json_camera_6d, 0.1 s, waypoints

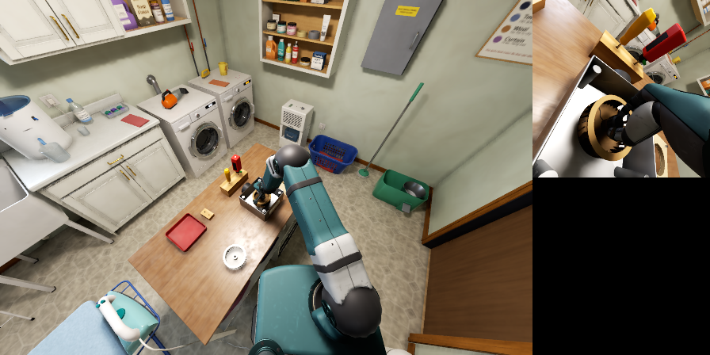R -27 105 1045, 16 61 77, -53 -61 59, 11, tips 16 28 124, 15 66 125, 7 44 69. Base. Camera 955, 0 -63 -78
{"arm": {"position": [-0.027, 0.105, 1.045], "rotation": [-0.832, 0.505, -0.227, -0.530, -0.608, 0.590], "gripper": 0.011, "thumb": [0.016, 0.028, 0.124], "index": [0.015, 0.066, 0.125], "middle": [0.007, 0.044, 0.069]}, "base": [0.000, 0.000, 0.000]}

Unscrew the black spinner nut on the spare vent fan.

{"arm": {"position": [-0.027, 0.106, 1.043], "rotation": [-0.681, 0.703, -0.205, -0.686, -0.515, 0.514], "gripper": 0.000, "thumb": [0.016, 0.041, 0.121], "index": [0.017, 0.053, 0.121], "middle": [0.007, 0.044, 0.067]}, "base": [0.000, 0.000, 0.000]}
